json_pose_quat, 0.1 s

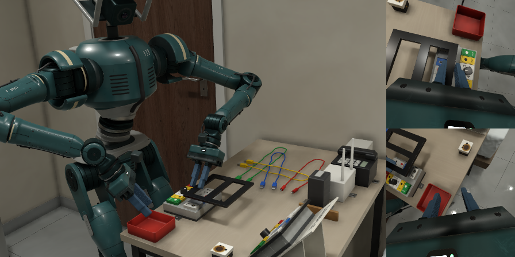R 402 -205 126, 37 44 -82, 76 -65 -1, 50. L 350 38 83, 12 -60 -79, -98 -19 0, 20. Base. Camera 1262 -824 691, -69 65 -32, 70 71 -6
{"right": {"position": [0.402, -0.205, 0.126], "rotation": [0.131, -0.865, -0.400, -0.272], "gripper": 0.050}, "left": {"position": [0.350, 0.038, 0.083], "rotation": [0.203, 0.730, -0.603, 0.249], "gripper": 0.020}, "base": [0.000, 0.000, 0.000]}

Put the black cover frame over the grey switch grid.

{"left": {"position": [0.303, 0.015, 0.083], "rotation": [0.205, 0.729, -0.602, 0.253], "gripper": 0.000}}
